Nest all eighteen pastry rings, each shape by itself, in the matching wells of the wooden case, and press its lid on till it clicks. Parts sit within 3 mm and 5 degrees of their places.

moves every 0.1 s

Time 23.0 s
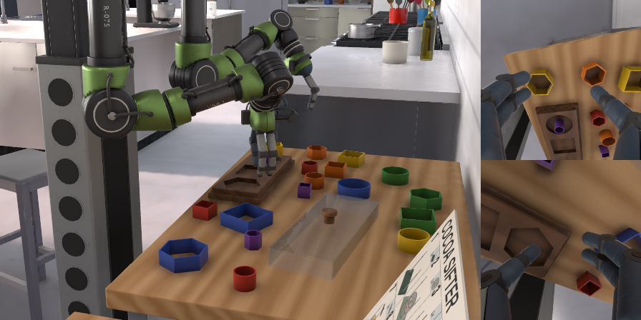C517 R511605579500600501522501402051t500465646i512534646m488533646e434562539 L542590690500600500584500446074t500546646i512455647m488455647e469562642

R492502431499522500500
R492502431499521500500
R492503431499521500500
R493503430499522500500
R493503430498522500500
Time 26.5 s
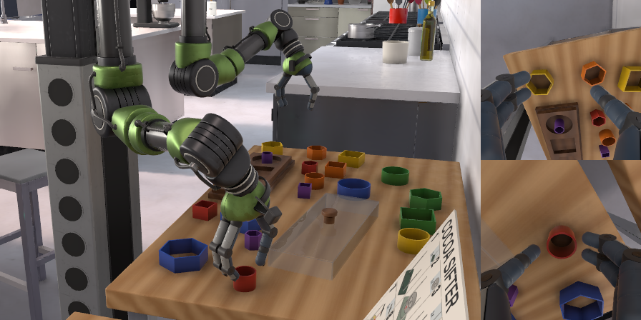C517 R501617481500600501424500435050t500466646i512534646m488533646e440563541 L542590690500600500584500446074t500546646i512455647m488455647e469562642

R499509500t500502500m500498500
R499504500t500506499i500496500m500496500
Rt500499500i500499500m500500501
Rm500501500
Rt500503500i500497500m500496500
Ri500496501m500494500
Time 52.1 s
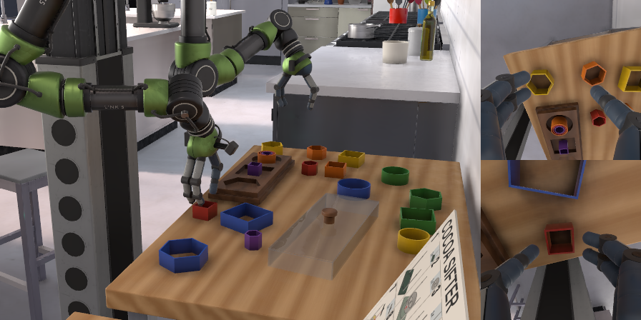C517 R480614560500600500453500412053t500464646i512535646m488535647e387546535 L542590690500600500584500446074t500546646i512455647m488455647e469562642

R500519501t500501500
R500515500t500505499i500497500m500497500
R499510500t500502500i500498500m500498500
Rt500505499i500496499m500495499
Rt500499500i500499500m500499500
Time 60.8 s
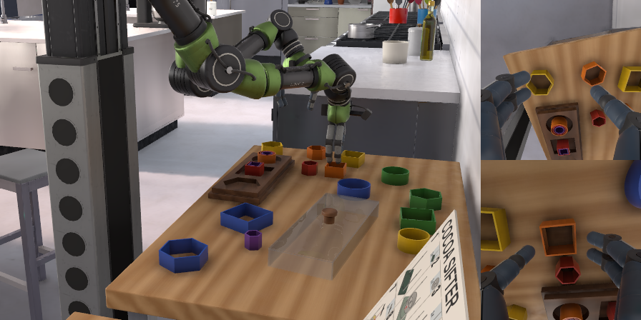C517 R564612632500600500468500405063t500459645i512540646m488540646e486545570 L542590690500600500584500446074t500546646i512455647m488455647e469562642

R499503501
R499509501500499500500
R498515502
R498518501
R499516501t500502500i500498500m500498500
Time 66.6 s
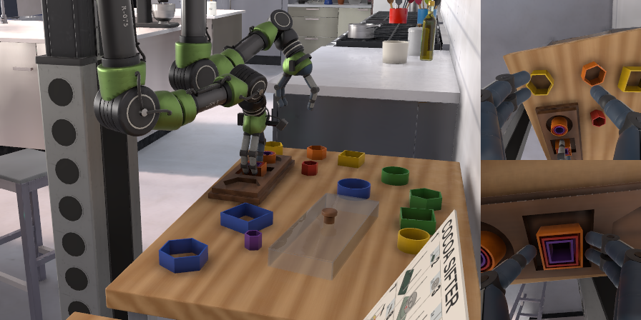C517 R509616621500600500467500405060t500461645i512538647m488538647e442562543 L542590690500600500584500446074t500546646i512455647m488455647e469562642

R500479498
R505471491
R513469482t500496500i500504500m500504500
R524477467t500494500i500506500m500506500
R533487454
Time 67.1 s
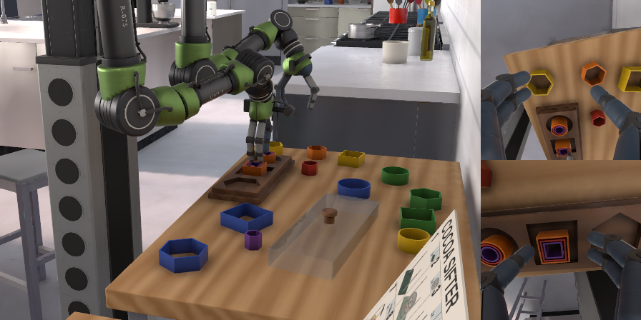C517 R514606615500600501467501405068t500457645i512542647m488542647e443562543 L542590690500600500584500446074t500546646i512455647m488455647e469562642

R539495445
R541499442
R542500441
R542500441
R542500441
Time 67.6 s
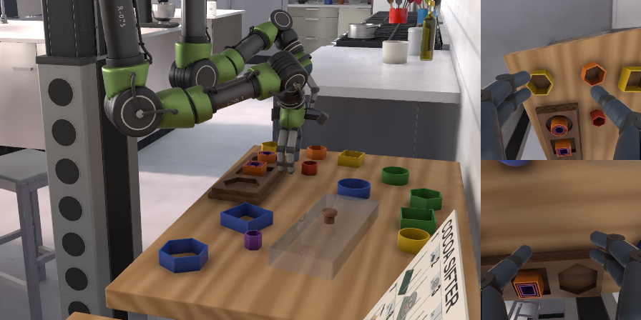C517 R532605590500600501467501405071t500455645i512544647m488544647e445562543 L542590690500600500584500446074t500546646i512455647m488455647e469562642

R542501441
R542502441
R542502441
R542502441499501500500
R542502441
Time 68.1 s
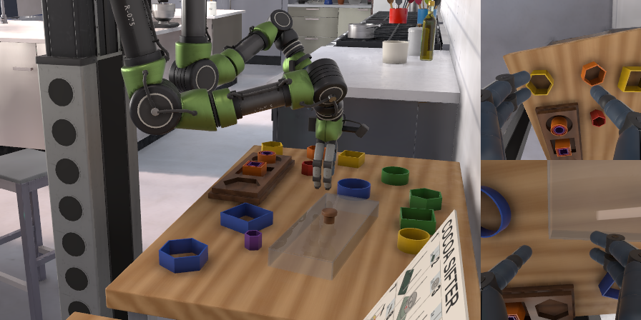C517 R550606566499600501467501406071t500455645i512544647m488544647e457561542 L542590690500600500584500446074t500546646i512455647m488455647e469562642

R542502442
R541503442
R542503442
R541504441
R542505441
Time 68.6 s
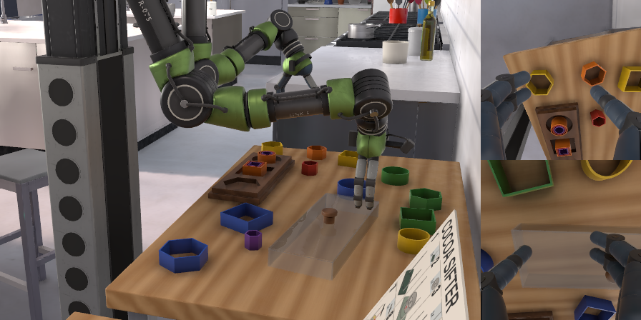C517 R568608541499600501467500406071t500455645i512544647m488544647e475556537 L542590690500600500584500446074t500546646i512455647m488455647e469562642

R541507442
R538507447
R533507453
R525506463
R517505474
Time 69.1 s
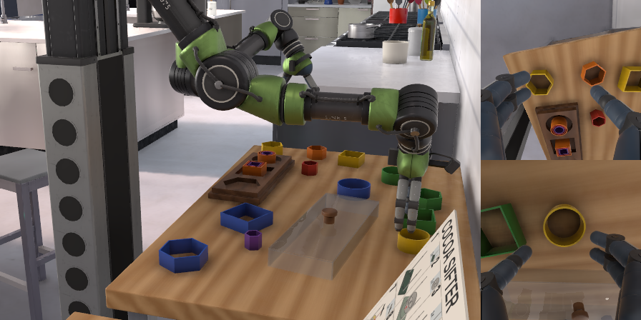C517 R582612521499600501467500406071t500455645i512544647m488544647e493545527 L542590690500600500584500446074t500546646i512455647m488455647e469562642

R509503485
R504501493
hold
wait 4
R499499501
hold
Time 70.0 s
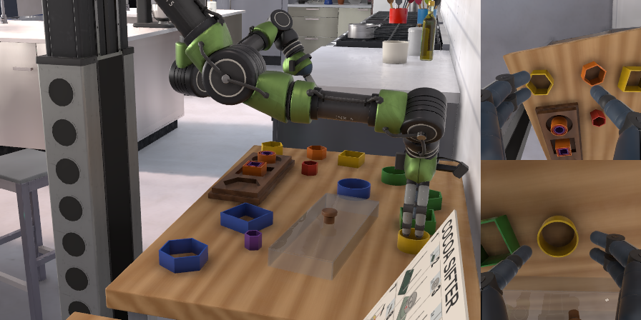C517 R584612519500600500467500406071t500455645i512544647m488544647e496542525 L542590690500600500584500446074t500546646i512455647m488455647e469562642

hold
hold
R500506502
R501513503
R501517503
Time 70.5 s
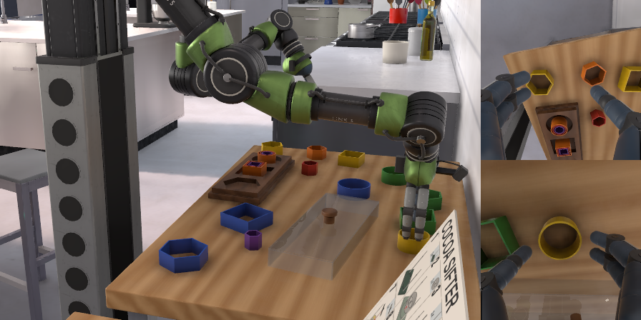C517 R584615519499600500467500406071t500455645i512544647m488544647e497542525 L542590690500600500584500446074t500546646i512455647m488455647e469562642

R500517502t500501500
R500514501t500505500i500496500m500496500
R499510500t500502500i500498500m500498500
Rt500506500i500495500m500495500
Rt500499500i500499500m500499500
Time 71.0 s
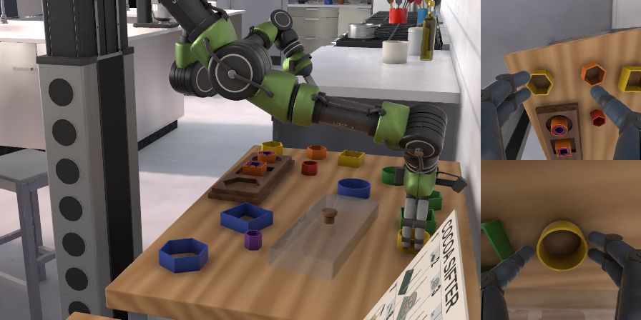C517 R585620520499600500467500406064t500459645i512540647m488540647e499540525 L542590690500600500584500446074t500546646i512455647m488455647e469562642

Rt500499500i500501500m500501500
Rt500504500i500496500m500496500
Ri500495500m500495500
hold
Rt500501500i500499500m500499500
Rt500507499i500495499m500495499
Rt500515497i500489498m500489498
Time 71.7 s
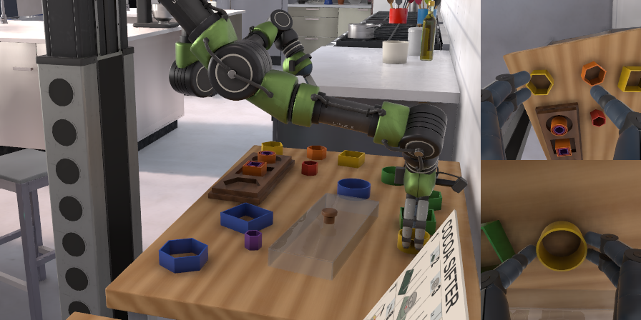C517 R585620520500600500467500406056t500463645i512536647m488536647e499540525 L542590690500600500584500446074t500546646i512455647m488455647e469562642

R499497500t500522495i500483497m500483497
R498489500t500518496i500485498m500485498
R498479501t500516497i500486498m500486498
R494469508500498500500t500513497i500489498m500488498
R489463518500497500500t500511498i500490498m500490498
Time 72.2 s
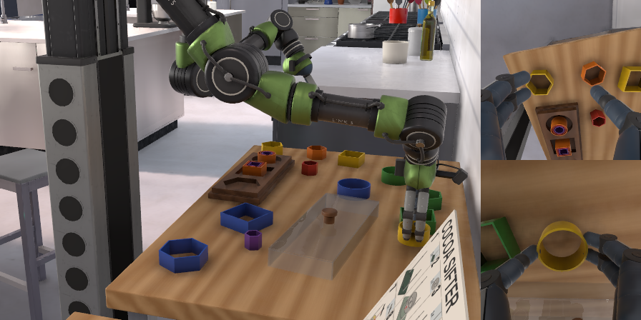C517 R584615520500600500467500406052t500466645i512535646m488535646e496542526 L542590690500600500584500446074t500546646i512455647m488455647e469562642

R481466533500494500500t500510499i500491499m500491499
R474474546500492500500t500509499
R469482556500490500500t500509499i500492499m500492499
R467487560500489500500t500509499i500493499
R466491561501489500500t500508499m500493499
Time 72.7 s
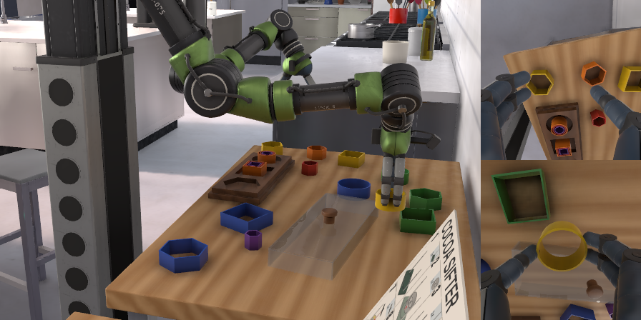C517 R575604539500600500478500402053t500465645i512535646m488535647e485551534 L542590690500600500584500446074t500546646i512455647m488455647e469562642

R466493560501489501500
R466494560501489501500
R466495560500489500500
R466496560500489500500i500494499
R466497560501489500500
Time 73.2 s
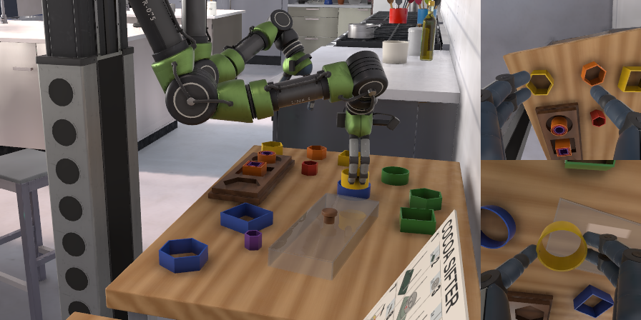C517 R561602564500600499494499400053t500465645i512535646m488535646e474556543 L542590690500600500584500446074t500546646i512455647m488455647e469562642

R466498560501489500500
R466498560501489500500
R466499560501489500500
R466499560501489501500
R466500560501489501500
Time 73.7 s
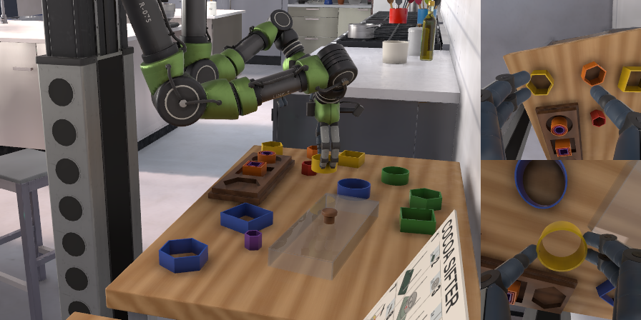C517 R548601590500600500510500400053t500465645i512535646m488535646e467558549 L542590690500600500584500446074t500546646i512455647m488455647e469562642

R466501560500490500500
R466501560500490500500
R466502560501489500500
R466503560501489500500
R466504560501489500500
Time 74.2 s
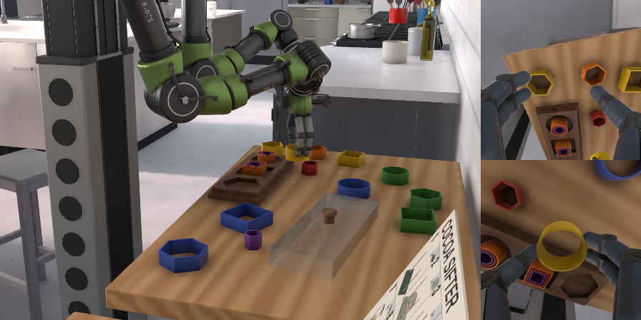C517 R534602615500600500525500403053t500465645i512535646m488535646e465558555 L542590690500600500584500446074t500546646i512455647m488455647e469562642

R466504560501489500500
R467505559501489500500
R469506555501490500500
R472507548501491500500
R478506537501493500500
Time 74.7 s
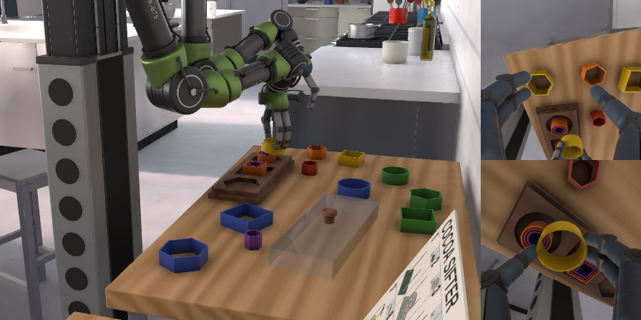C517 R522605640500600500539500408053t500465645i512535646m488535646e465556565 L542590690500600500584500446074t500546646i512455647m488455647e469562642

R484505526
R491503514501498500500
hold
R498500501
hold
hold
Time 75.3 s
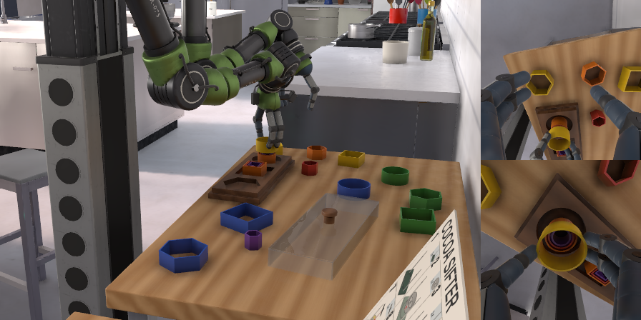C517 R518606647500600501543501410053t500465645i512535646m488535646e466555568 L542590690500600500584500446074t500546646i512455647m488455647e469562642

hold
hold
R499499499
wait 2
R499506499
R499514499
R498520499
R498522500
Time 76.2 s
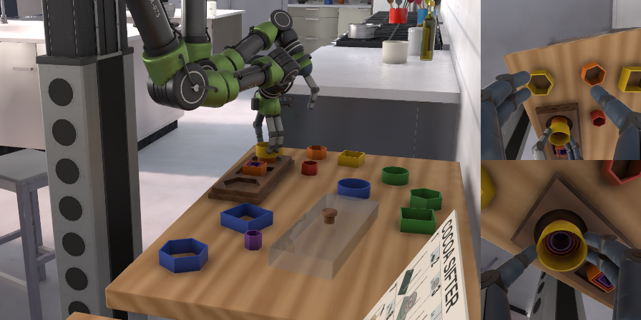C517 R518611646500600500543500410053t500465645i512535646m488535646e466555568 L542590690500600500584500446074t500546646i512455647m488455647e469562642

R498519500
R499514500
R499508499
R499504499t500506499i500495499m500495499
R499502499t500502500i500498500m500498500
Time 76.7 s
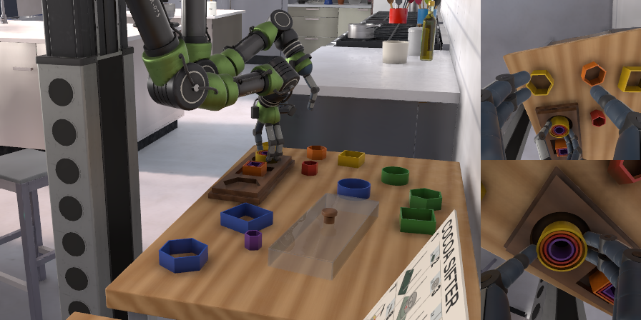C517 R518616647500600501543501410053t500465645i512535646m488535646e466555568 L542590690500600500584500446074t500546646i512455647m488455647e469562642

Rt500499500i500501500m500501500
Rt500498500i500502500m500502500
Rt500497500i500504500m500504500
Rt500496500i500505500m500505500
Rt500494500i500506500m500505500
Ri500504500m500504500
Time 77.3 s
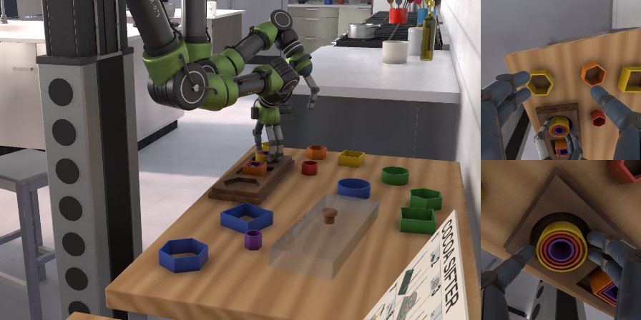C517 R518616647500600501543501410065t500459645i512541647m488541647e466555568 L542590690500600500584500446074t500546646i512455647m488455647e469562642

hold
hold
R499498500
R499489499
R499478498
R500465492500502500500
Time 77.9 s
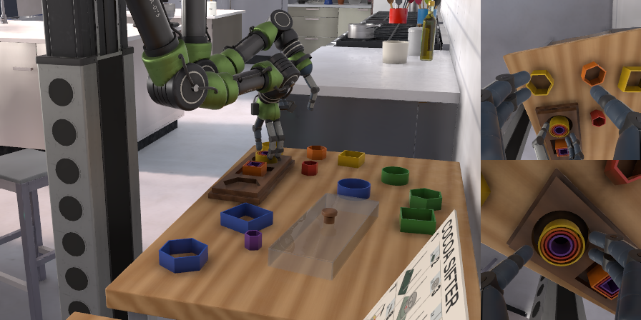C517 R518612646500600501543501410068t500457645i512542647m488542647e465555568 L542590690500600500584500446074t500546646i512455647m488455647e469562642

R502459483500505500500
R505462466500510500500
R507470449499515500500
R507478437499518500500
R506484431499520500500
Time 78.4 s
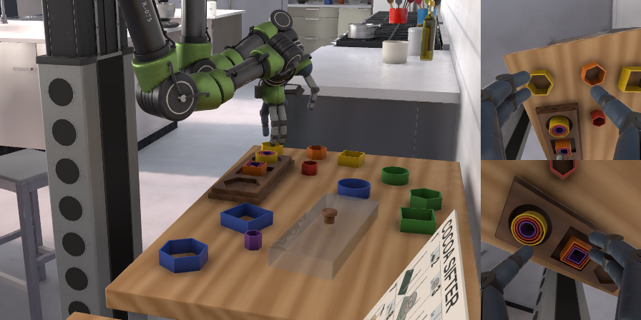C517 R520599629500600501526501403068t500457645i512542647m488542647e461558559 L542590690500600500584500446074t500546646i512455647m488455647e469562642

R504488429500520500500
R503490429500521500500
R501492429499521500500
R499493429499521500500
R496494428499520500500
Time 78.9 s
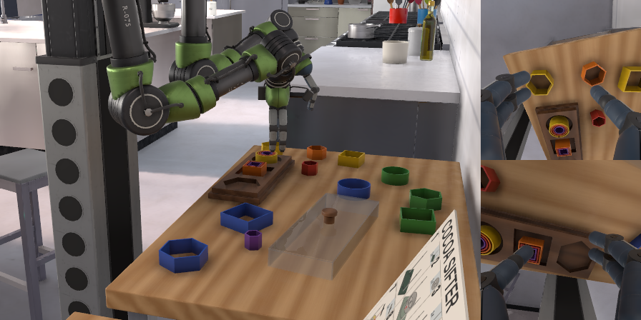C517 R522595600500600501497501400068t500457645i512542647m488542647e448562545 L542590690500600500584500446074t500546646i512455647m488455647e469562642

R494495428499520500500
R492496428499520500500
R491496429499521500500
R489496429499521500500
R487497429499521500500
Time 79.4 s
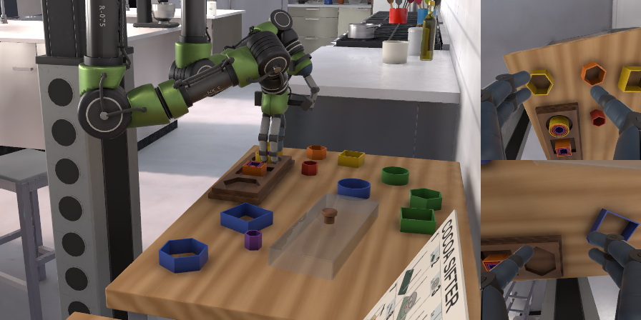C517 R518593570500600501468501405068t500457645i512542647m488542647e432562539 L542590690500600500584500446074t500546646i512455647m488455647e469562642

R485497430499520500500
R483498430499520500500
R481498431499520500500
R479498431499521500500
R477498431498521501500
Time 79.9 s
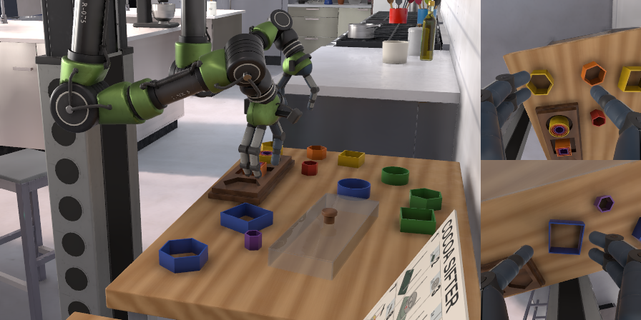C517 R511592541501600502441502419068t500457645i512542647m488542647e420560545 L542590690500600500584500446074t500546646i512455647m488455647e469562642

R476498432498522501500
R475499433499522501500
R473499433499522500500
R471500433499522500500
R470500434499522501500
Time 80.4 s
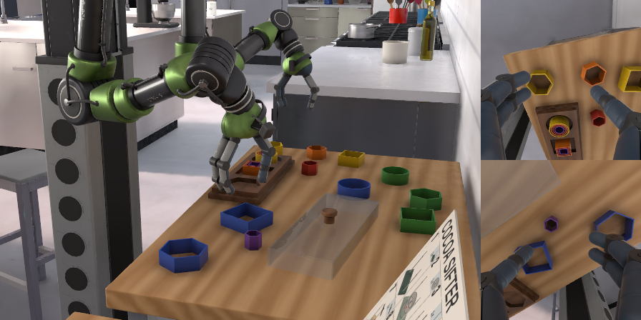C517 R500591513501600502419502441068t500457645i512542647m488542647e421560555 L542590690500600500584500446074t500546646i512455647m488455647e469562642

R468500435499522501500
R467500435499523501500
R465500436498523501500
R464500437498524501500
R462500438499524501500
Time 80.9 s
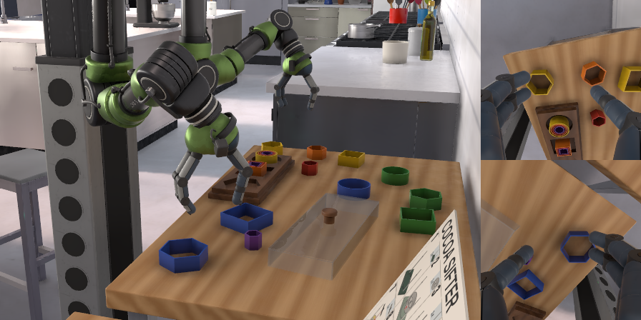C517 R486591487501600501404501471068t500457645i512542647m488542647e432561556 L542590690500600500584500446074t500546646i512455647m488455647e469562642

R462500440499524501500
R464500445499523501500
R468500453499520501500
R475500464499516501500
R482500474499511501500 L499500500500501500500
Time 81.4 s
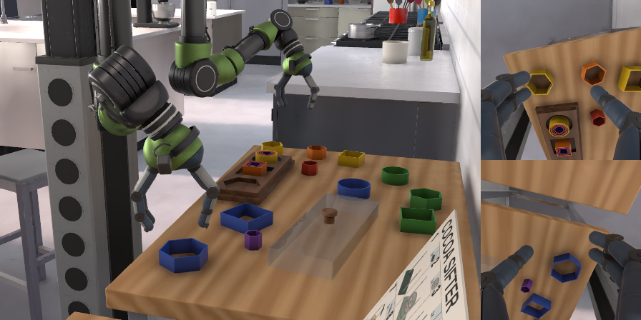C517 R473591467500600501400500500068t500457645i512542647m488542647e438562548 L542590690500600500584500446074t500546646i512455647m488455647e469562642

R489500485500507500500 L501500499500506500500
L503500497500513500500
R498500498500501500500 L506499495501523499500
L509500493502530496500
L511500490506534491500
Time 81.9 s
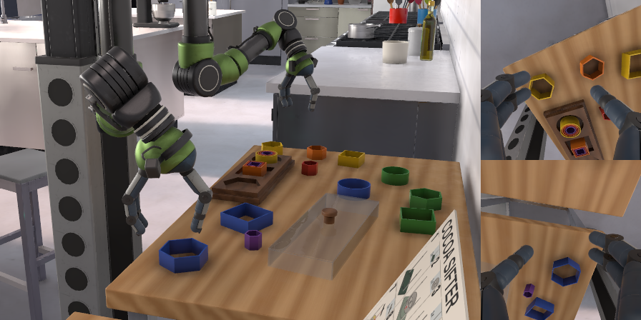C517 R471591465500600501400500504068t500457645i512542647m488542647e439562545 L544590688503600502567499425074t500546646i512455647m488455647e471562644

L512500487509535485500
L512501485512536482500
L512501485515536481500
L512501486518536482500
L512502487520536484500
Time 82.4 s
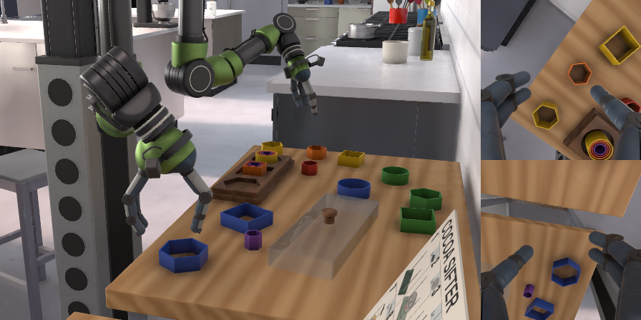C517 R471591465500600501400500504068t500457645i512542647m488542647e439562545 L550591682531594513521507402074t500546646i512455647m488455647e466562641

L512502488522536487500
L510502489522534490500
L507501492517524494500
L503500496509513497500
hold
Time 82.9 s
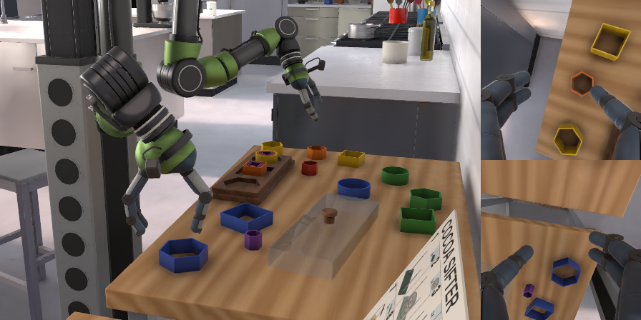C517 R471591465500600501400500504068t500457645i512542647m488542647e439562545 L554591679547586520487529405074t500546646i512455647m488455647e461561638

hold
R499499501
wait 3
R499500501 L499500501
hold
hold
L502500498509511499500
L505501495517523498500
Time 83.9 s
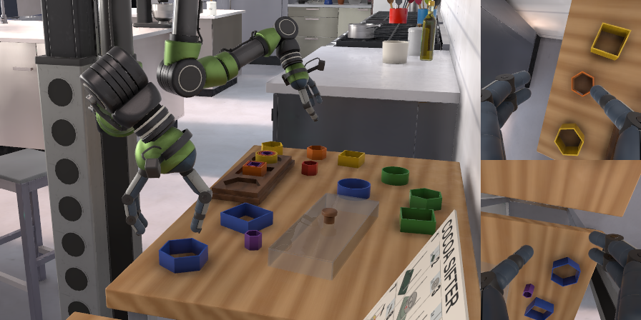C517 R471591465500600501400500504068t500457645i512542647m488542647e439562546 L554591679548585521485531406074t500546646i512455647m488455647e461561638

L506502493523532498500
L507502492525535500500
L507502493526536502500
L507502493526536503500
R500499501 L506503494525536505500
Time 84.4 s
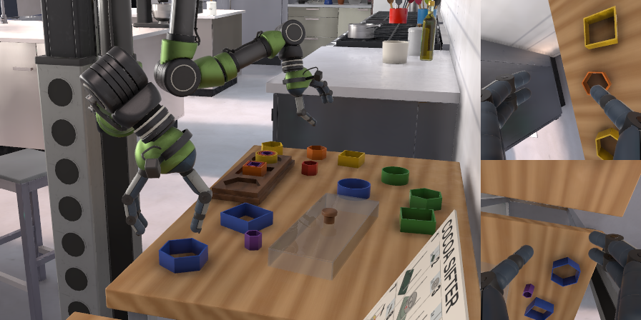C517 R471591465500600501400500504068t500457645i512542647m488542647e439562546 L558592676559577523446559440074t500546646i512455647m488455647e458561640

L506503494525536506500
L507502494524536508500
L507502494524536509500
L508502494523536510500
L508503494523536511500
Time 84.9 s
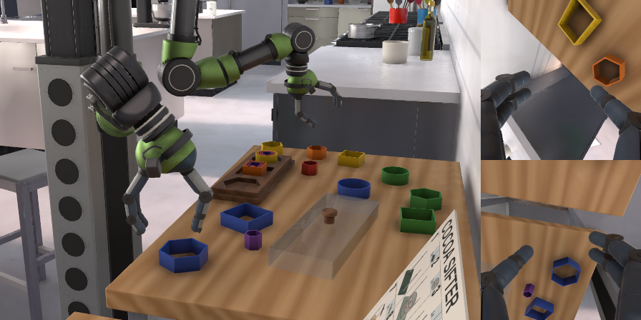C517 R471591465500600501400500504068t500457645i512542647m488542647e439562546 L561593673562576518423563499074t500546646i512455647m488455647e459561643

L508503494522536513500
L508503493521536515500
L509503493519535517500
L510504492517535519500
L512504492515535521500
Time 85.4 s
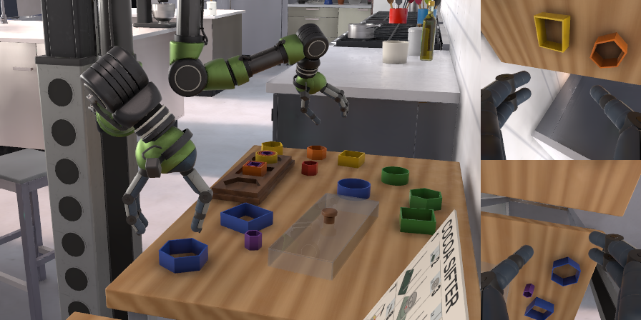C517 R471591465500600501400500504068t500457645i512542647m488542647e439562546 L565595670552585511426538555074t500546646i512455647m488455647e466562645

L513505491513535523500
L514507490510535525500
L515508489507534527500
L516510489504533528500
L517512488501533528500
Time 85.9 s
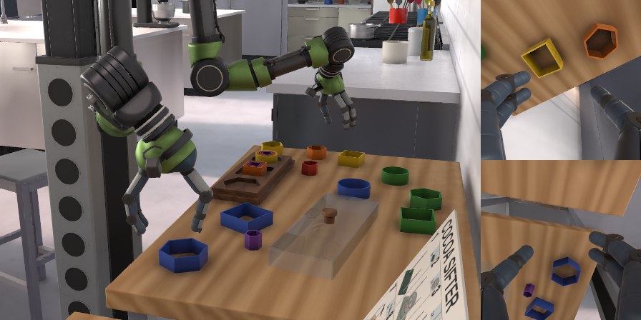C517 R471591465500600501400500504068t500457645i512542647m488542647e439562546 L570599665522597505456506590074t500546646i512455647m488455647e481562646

L516514488500535523500
L515515489499537516500
L513516489500540509500
L511517490500542504500
L510519490500540501500
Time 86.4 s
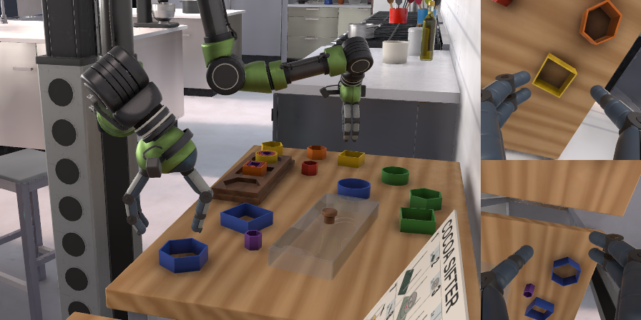C517 R471591465500600501400500504068t500457645i512542647m488542647e439562546 L576605660499600500508500600074t500546646i512455647m488455647e489561646

L509519492500536499500
L507517493500528499500
L505513495500520499500
L503508497499512499500
hold
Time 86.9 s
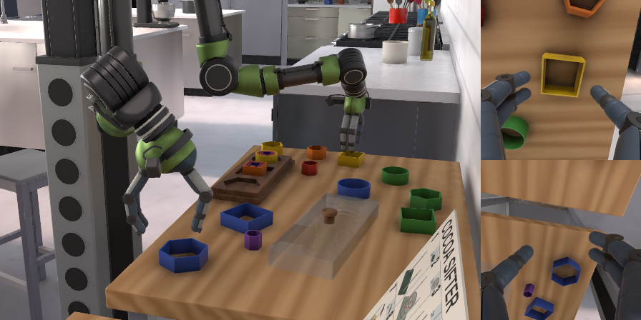C517 R471591465500600501400500504068t500457645i512542647m488542647e439562546 L579612657499600501546500589074t500546646i512455647m488455647e486562646

hold
hold
hold
L498506502500499500500
L498513503
